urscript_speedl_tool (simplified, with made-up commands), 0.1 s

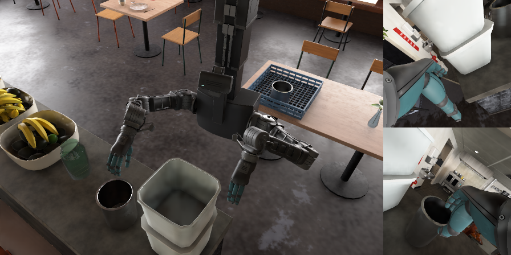R -272 935 751, -12 94 -32, -34 -34 -88, 54, tips 15 13 124, 21 81 125, 4 82 125, -12 80 122. L 179 971 684, 0 100 0, 47 0 88, 96, tips 15 12 123, 21 -106 124, 4 -106 125, -13 -107 122. Base. Camera 2334, 0 69 73, 100 0 0

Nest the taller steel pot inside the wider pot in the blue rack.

right: speedl(in_tool([0.020, 0.010, 0.097, -0.12, 0.04, -0.07]), a=5)
right: rq_move(133)
right: set_thumb([0.000, 0.017, -0.002])
right: set_index([0.000, 0.000, 0.000])
right: set_middle([0.000, 0.012, -0.003])
right: set_ring([0.000, 0.000, 0.000])
left: speedl(in_tool([0.000, 0.000, 0.000, 0.00, 0.00, 0.00]), a=5)
left: rq_move(0)
left: set_thumb([0.000, 0.000, 0.000])
left: set_index([0.000, 0.000, 0.000])
left: set_middle([0.000, 0.000, 0.000])
left: set_ring([0.000, 0.000, 0.000])
set_base([0.000, 0.000, 0.00])
